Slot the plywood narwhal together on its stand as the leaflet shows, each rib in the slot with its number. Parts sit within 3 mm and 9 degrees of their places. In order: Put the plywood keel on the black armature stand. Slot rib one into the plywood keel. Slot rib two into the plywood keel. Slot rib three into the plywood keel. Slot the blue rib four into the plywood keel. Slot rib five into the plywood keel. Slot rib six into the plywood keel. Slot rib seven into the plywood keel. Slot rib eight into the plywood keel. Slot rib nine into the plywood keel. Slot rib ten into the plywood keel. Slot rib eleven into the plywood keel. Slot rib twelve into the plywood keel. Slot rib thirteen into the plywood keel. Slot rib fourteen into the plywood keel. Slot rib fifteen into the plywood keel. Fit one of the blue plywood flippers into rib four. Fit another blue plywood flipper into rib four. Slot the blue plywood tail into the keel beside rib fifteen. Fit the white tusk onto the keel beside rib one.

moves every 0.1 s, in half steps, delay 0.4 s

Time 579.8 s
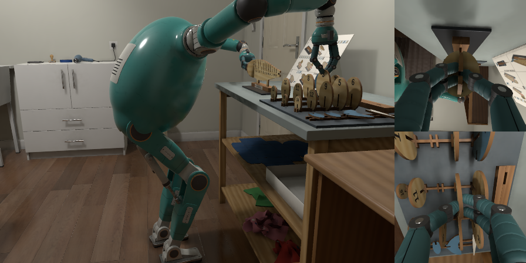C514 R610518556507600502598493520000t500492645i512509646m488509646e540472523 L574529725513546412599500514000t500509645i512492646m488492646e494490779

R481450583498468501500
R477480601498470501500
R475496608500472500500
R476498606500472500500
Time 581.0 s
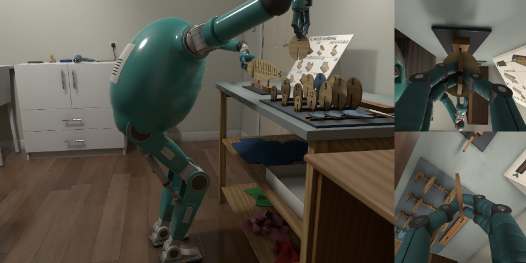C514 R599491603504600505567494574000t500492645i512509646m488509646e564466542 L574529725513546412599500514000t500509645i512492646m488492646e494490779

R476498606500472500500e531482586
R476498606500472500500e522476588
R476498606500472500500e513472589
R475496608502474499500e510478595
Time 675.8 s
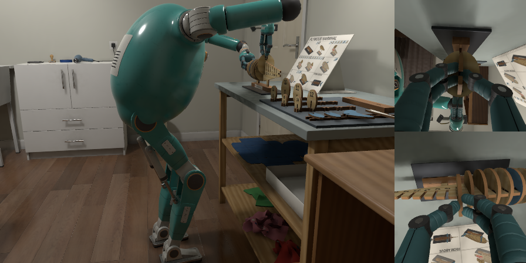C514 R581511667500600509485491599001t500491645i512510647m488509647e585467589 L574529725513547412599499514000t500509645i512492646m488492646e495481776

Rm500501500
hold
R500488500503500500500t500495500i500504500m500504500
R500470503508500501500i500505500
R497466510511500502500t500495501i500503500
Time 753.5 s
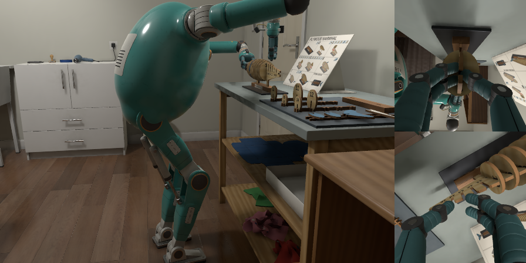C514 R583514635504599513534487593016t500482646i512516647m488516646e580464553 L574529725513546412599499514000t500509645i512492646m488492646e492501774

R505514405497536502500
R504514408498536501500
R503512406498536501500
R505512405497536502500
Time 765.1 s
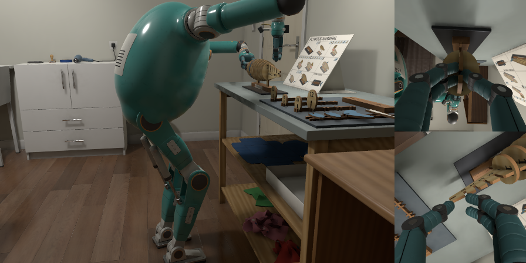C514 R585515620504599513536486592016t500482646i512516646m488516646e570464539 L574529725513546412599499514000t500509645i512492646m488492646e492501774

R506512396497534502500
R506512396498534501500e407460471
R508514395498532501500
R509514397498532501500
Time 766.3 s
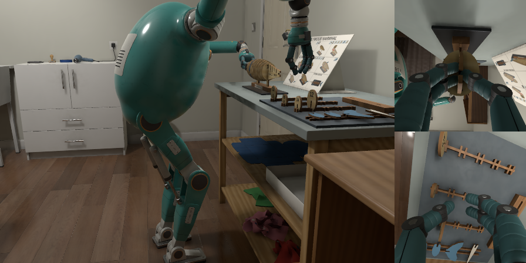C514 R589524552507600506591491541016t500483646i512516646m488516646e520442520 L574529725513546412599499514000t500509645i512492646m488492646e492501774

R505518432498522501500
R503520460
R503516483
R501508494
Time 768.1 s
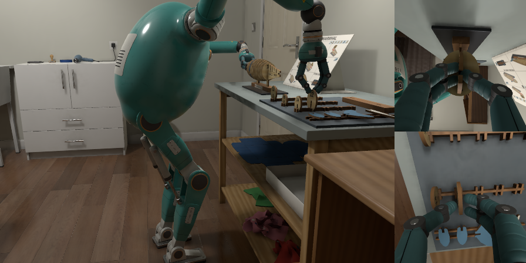C514 R590536525507600502599493514010t500487645i512513646m488513646e520443519 L574529725513546412599499514000t500509645i512492646m488492646e492501774

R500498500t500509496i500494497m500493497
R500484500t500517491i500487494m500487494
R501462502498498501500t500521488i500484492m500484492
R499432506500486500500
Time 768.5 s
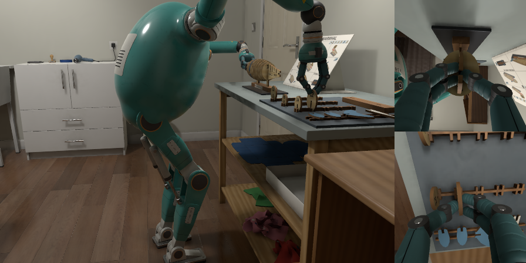C514 R590536525507600502599493514003t500490646i512510647m488510647e521443519 L574529725513546412599499514000t500509645i512492646m488492646e492501774

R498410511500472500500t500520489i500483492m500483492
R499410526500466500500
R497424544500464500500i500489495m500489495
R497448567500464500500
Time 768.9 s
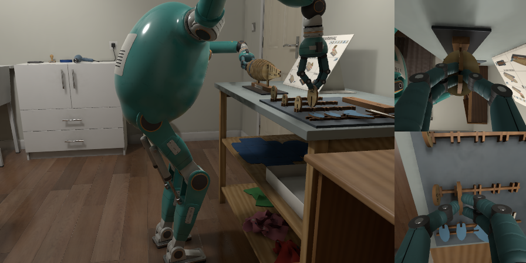C514 R590531526506600501598494517000t500492645i512509646m488509646e519442520 L574529725513546412599499514000t500509645i512492646m488492646e492501774

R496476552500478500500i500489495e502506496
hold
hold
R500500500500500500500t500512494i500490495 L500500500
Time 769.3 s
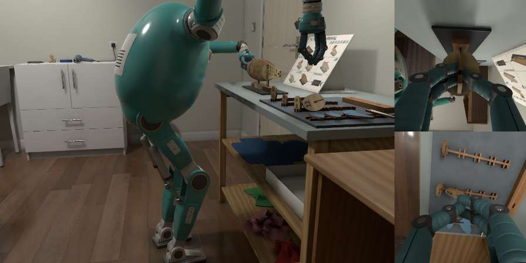C514 R590513533507600503591493541000t500499641i512503644m488503644e514440520 L574529725513546412599499514000t500509645i512492646m488492646e492501774

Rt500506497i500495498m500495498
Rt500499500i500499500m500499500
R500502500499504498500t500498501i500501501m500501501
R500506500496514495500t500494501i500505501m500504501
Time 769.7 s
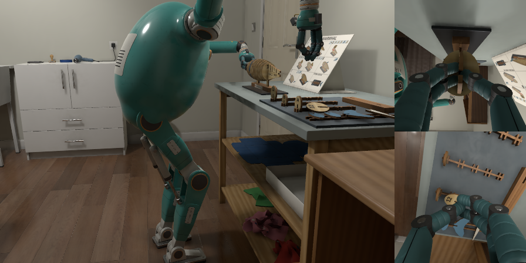C514 R590511538506600503588493547000t500499641i512503644m488503644e514441520 L574529725513546412599499514000t500509645i512492646m488492646e492501774

R501510502493524490500t500489503i500509502m500509502
R502516503491534487500t500487503i500510502m500510502
R504520505489540485500m500508501
R505520504488542484500
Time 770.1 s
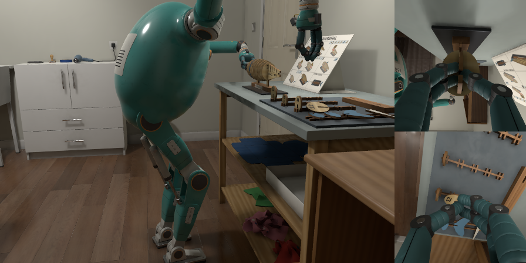C514 R590512538508600502590492543000t500496643i512505645m488505645e513440520 L574529725513546412599499514000t500509645i512492646m488492646e492501774

R505520504488542484500t500499500i500502500
R505520504488542484500i500500499m500500499
R504522505487542485500e521494505
R505520504487542482500e527500503
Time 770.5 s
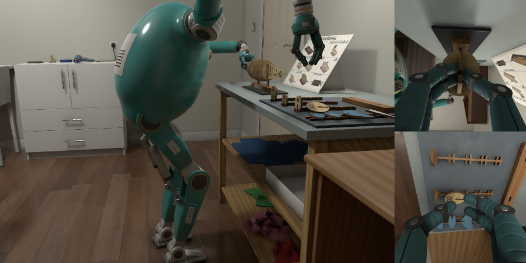C514 R590515538516598492597486521013t500484645i512514647m488514647e512438521 L574529725513546412599499514000t500509645i512492646m488492646e492501774

R505520504487544482500
R505520504488544484500
R505522504488544484500i500500501m500500501
R505522504488544484500
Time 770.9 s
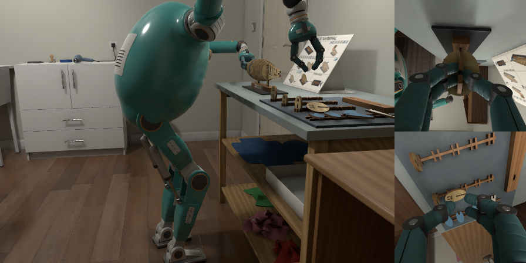C514 R592519538523594476597475493013t500484645i512514646m488514646e515435523 L574529725513546412599499514000t500509645i512492646m488492646e492501774

R505522504488544484500
R505522504488542484500
R505522504488542484500
R507522502488544484500
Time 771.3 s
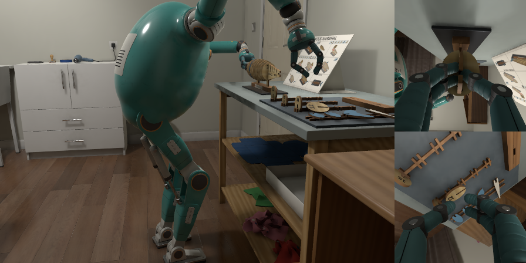C514 R593524539523588459586461466013t500484645i512514646m488515646e524437524 L574529725513546412599499514000t500509645i512492646m488492646e492501774

R507520502485544483500
R505522504487544485500
R507522502488542484500
R507522502488542484500
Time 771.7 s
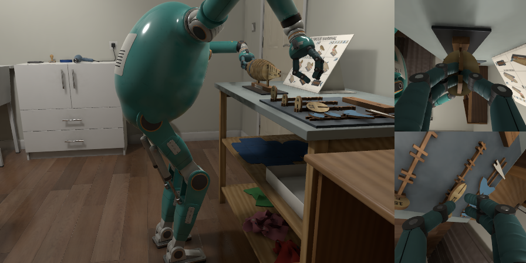C514 R594529539517580443563446444013t500484645i512514647m488514647e540447523 L574529725513546412599499514000t500509645i512492646m488492646e492501774

R507520502485542483500
R506520501485542483500
R505522496488540484500
R505526489491536487500
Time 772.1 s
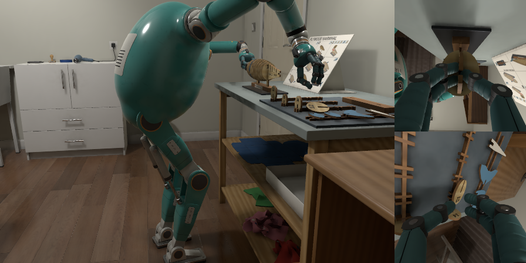C514 R595533539506573432536434433013t500484645i512514647m488514647e551461524 L574529725513546412599499514000t500509645i512492646m488492646e492501774

R503530483491528491500
R500526480
R497520482499502498500
hold
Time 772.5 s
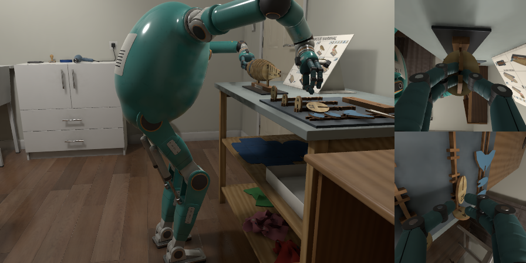C514 R596538538492566425507426433013t500484645i512514647m488514647e559472526 L574529725513546412599499514000t500509645i512492646m488492646e492501774

R500502497
hold
R500500500
R500502500
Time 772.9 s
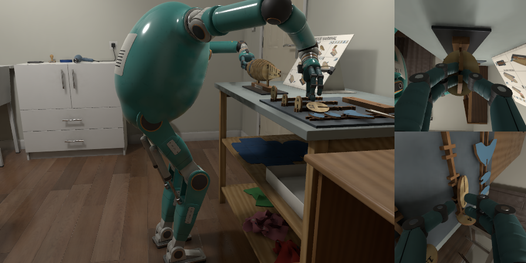C514 R596542535489564424502424435013t500484645i512514647m488514647e559474526 L574529725513546412599499514000t500509645i512492646m488492646e492501774

R500504497
R501508494
R500510493
R500510493
R500508493
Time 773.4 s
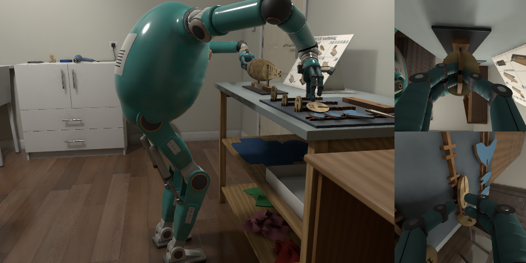C514 R596542535489565424502424435013t500484645i512514647m488514647e559474526 L574529725513546412599499514000t500509645i512492646m488492646e492501774

R500508493
R501508492
R501508492
R499508491502502499500
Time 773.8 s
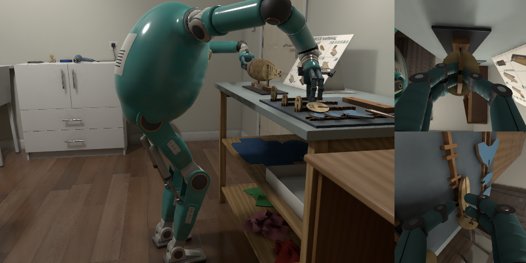C514 R596544534489565424502424435013t500484645i512514647m488514647e559474526 L574529725513546412599499514000t500509645i512492646m488492646e492501774

R499506491
R500504490500500500500
R500504490
R500504490
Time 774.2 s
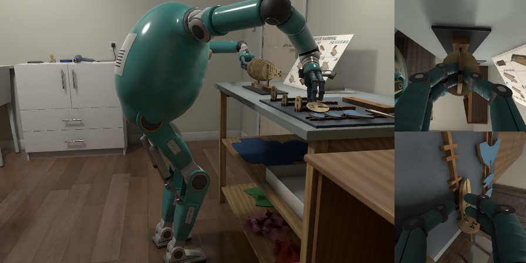C514 R596546532489565424502424435013t500484645i512514647m488514647e558474526 L574529725513546412599499514000t500509645i512492646m488492646e492501774

R499504488
hold
hold
R500500500
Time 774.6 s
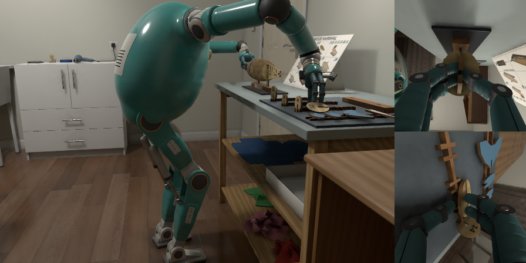C514 R596547529489565425502424435013t500484645i512514647m488514647e557473525 L574529725513546412599499514000t500509645i512492646m488492646e492501774

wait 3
R499502498t500501500i500497500m500498500
Rt500505500i500494500m500494500
hold
Rt500505500i500494499m500494499
Rt500501500i500498499m500499499
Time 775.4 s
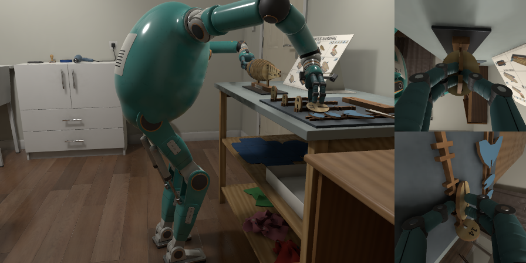C514 R596547528489565425502424434013t500484645i512514647m488514647e557473525 L574529725513546412599499514000t500509645i512492646m488492646e492501774

Rt500504498i500495498m500496498
Rt500508496i500493497m500493497
Rt500511495i500491496m500491497
R500500500i500491496
R500498500i500491496
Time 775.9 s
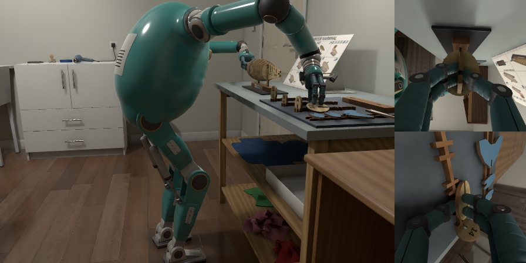C514 R595548528489565425502424435006t500487646i512510647m488510647e557473525 L574529725513546412599499514000t500509645i512492646m488492646e492501774

R500494497
R499488496
R501486494
R500484493
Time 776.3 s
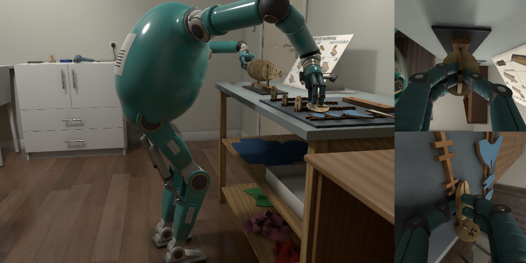C514 R595548528489565425502424435003t500489645i512509647m488509646e557473525 L574529725513546412599499514000t500509645i512492646m488492646e492501774

R499482491
R498486494
hold
hold
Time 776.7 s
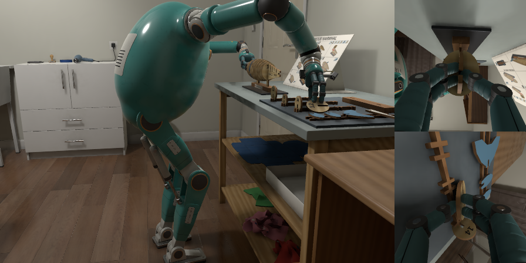C514 R596545527489565425502424435002t500489645i512508646m488508647e556470524 L574529725513546412599499514000t500509645i512492646m488492646e492501774

R502482499
R501462502t500514494i500488495m500488494
R499444506t500518491i500484493m500484492
R500436510500498500500t500519490i500483492
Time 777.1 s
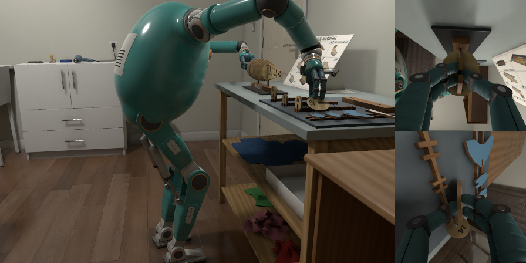C514 R595543526489565425502425434002t500490644i512508646m488509647e555469524 L574529725513546412599499514000t500509645i512492646m488492646e492501774

R502440523507488502500m500483492
R503450535512478506500
R504460546516472508500i500483492
R503468552518470507500
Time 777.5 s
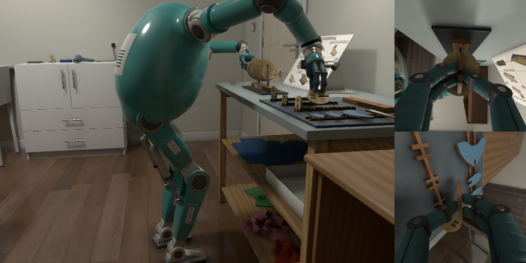C514 R595536526489565425502425434001t500491644i512508646m488508646e553465524 L574529725513546412599499514000t500509645i512492646m488492646e492501774

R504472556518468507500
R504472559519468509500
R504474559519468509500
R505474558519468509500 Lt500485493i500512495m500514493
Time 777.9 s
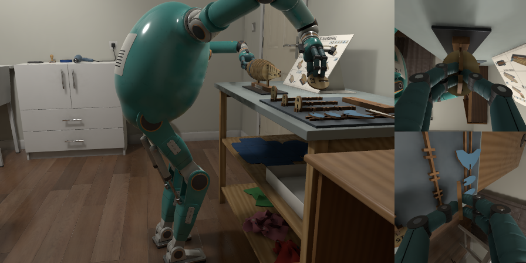C514 R596525534497571429514430430000t500491644i512508646m488508646e550458524 L574529725513546412599499514000t500509645i512492646m488492646e492501774

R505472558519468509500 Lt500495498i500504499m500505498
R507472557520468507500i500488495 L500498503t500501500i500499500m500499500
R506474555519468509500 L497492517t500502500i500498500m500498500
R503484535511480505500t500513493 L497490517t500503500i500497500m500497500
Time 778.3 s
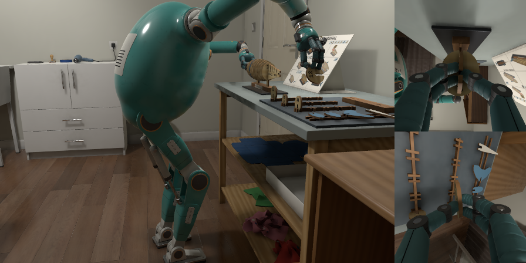C514 R597519546509580440535442427000t500496642i512504645m488504645e548455524 L574529725513546412599499514000t500509645i512492646m488492646e492501774

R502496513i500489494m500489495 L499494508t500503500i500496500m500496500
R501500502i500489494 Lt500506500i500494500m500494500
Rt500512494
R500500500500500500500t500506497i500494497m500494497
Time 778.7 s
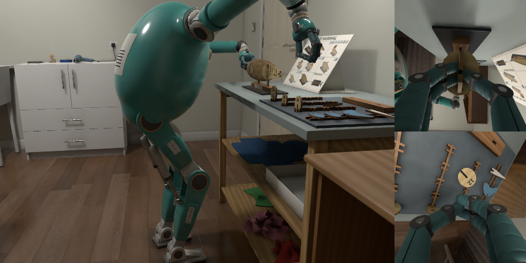C514 R599513560516589457558456431000t500497641i512501644m488502644e548454524 L574528727513546412599499514005t500512646i512490646m488490646e491500774

R500504497501498502500t500503498i500497498m500497498 Lt500499500i500501500m500501500
R508514487502490506500t500490502i500511502m500511502 Li500501500
R514526472503480510500t500470504i500527503m500527503
R521538460505470516500t500464504i500540503m500540503 L501504494
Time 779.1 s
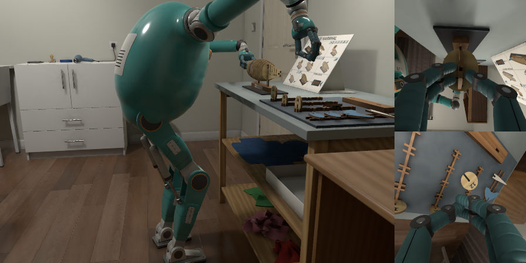C514 R599512561517589457558456432000t500497642i512501645m488502644e548454524 L574527727513546412599499514014t500516646i512485646m488485646e491500774

R525544452505466521500i500533501m500533501 L502506489
R526548451507464522500t500480499i500522499m500522499 L502506486
R528550450507462522500 L502506489t500495500i500504500m500504500
R528548450507462522500m500504499
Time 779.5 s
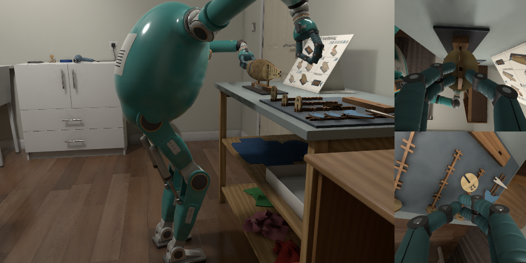C514 R601516558516590460565460436005t500488644i512510646m488510646e545452524 L574527727513546412599499514014t500516646i512485646m488486646e491500774

R525550452505464521500t500498500 Lt500495500i500504500m500504500
R521554457505470516500 Lt500495500i500504500m500504500
R515552467504478512500 Lt500497500i500504500m500504500
R509540479502488506500 Lt500500499i500504500m500499500
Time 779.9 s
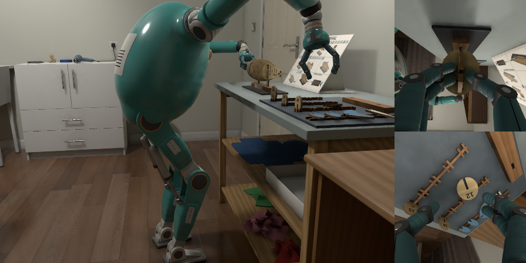C514 R606526548510594468585475454069t500457645i512543647m488543647e543450523 L574529725513546412599499514012t500515646i512486646m488486646e492501774

R503526490 Lt500494497i500503498m500504498
R499514496 Lt500485493i500509496m500510496
Lt500477488i500514493m500516493
Lt500478488i500516493m500517493
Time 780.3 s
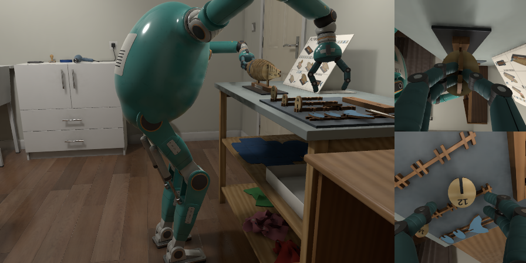C514 R610537539504596473596489473073t500455645i512544647m488544647e546454523 L574529725513546412599499514004t500510646i512490647m488490647e492501774

Li500516492m500517492
hold
hold
R501498502
